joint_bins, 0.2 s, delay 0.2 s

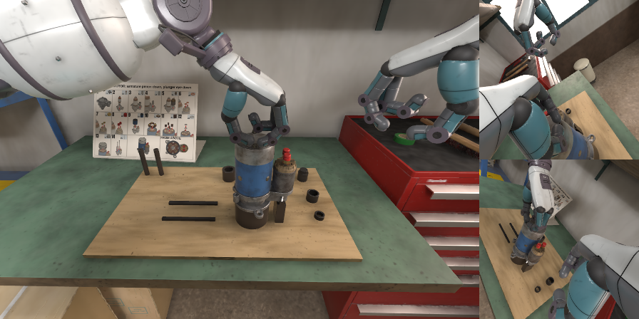R joints 2 109 61 127 106 -66 24, 569 -240 298, 0 0 -100, 85 53 0, 12, tips 24 36 134, 26 81 136, 9 54 93. L joints 135 39 -79 108 114 -68 -19, 632 -22 244, 2 -1 -100, -3 100 -1, 0, tips 24 -45 134, 27 -70 136, 9 -54 93. Torso joints 325. Base. Camera 257 2 437, 86 2 -52, 2 -100 0

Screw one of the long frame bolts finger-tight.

128 128 128 128 128 128 128 26 128 128 128 128 128 128 128 128 128 128 127 128 127 129 127 127 0 129 126 127 128 129 127 128 127 127 128 128 128 128
